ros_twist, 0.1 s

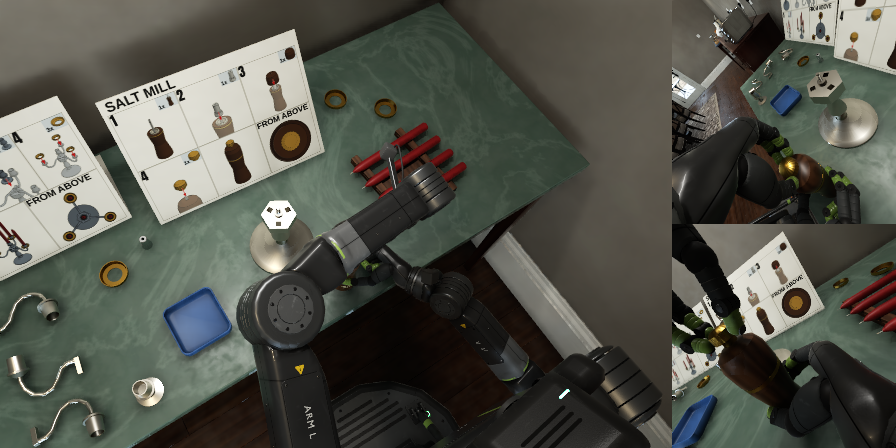R 436 -55 61, 32 88 -34, 94 -34 0, 38, tips 15 21 124, 23 72 125, 6 74 125, -10 43 56, -22 42 51. L 435 -54 175, -1 1 -100, -19 -98 -1, 24, tips 15 -27 124, 24 -67 126, 5 -65 125, -10 -42 56, -22 -42 51. Base. Camera 170 187 1055, 33 -25 -91, -50 -86 6

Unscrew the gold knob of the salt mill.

right_twist: {linear: {x: 0.000, y: 0.000, z: 0.000}, angular: {x: 0.00, y: 0.00, z: 0.00}}
right_gripper: {position: 0.023}
right_thumb: {thumb_x: 0.000, thumb_y: 0.000, thumb_z: 0.000}
right_index: {index_x: 0.000, index_y: 0.000, index_z: 0.000}
right_middle: {middle_x: 0.000, middle_y: 0.000, middle_z: 0.000}
right_ring: {ring_x: 0.000, ring_y: 0.000, ring_z: 0.000}
right_little: {little_x: 0.000, little_y: 0.000, little_z: 0.000}
left_twist: {linear: {x: 0.000, y: 0.005, z: -0.003}, angular: {x: 0.01, y: -0.01, z: -2.09}}
left_gripper: {position: 0.029}
left_thumb: {thumb_x: 0.000, thumb_y: 0.000, thumb_z: 0.000}
left_index: {index_x: 0.000, index_y: 0.000, index_z: 0.000}
left_middle: {middle_x: 0.000, middle_y: 0.000, middle_z: 0.000}
left_ring: {ring_x: 0.000, ring_y: 0.000, ring_z: 0.000}
left_little: {little_x: 0.000, little_y: 0.000, little_z: 0.000}
cmd_vel: {linear: {x: 0.000, y: 0.000}, angular: {z: 0.00}}
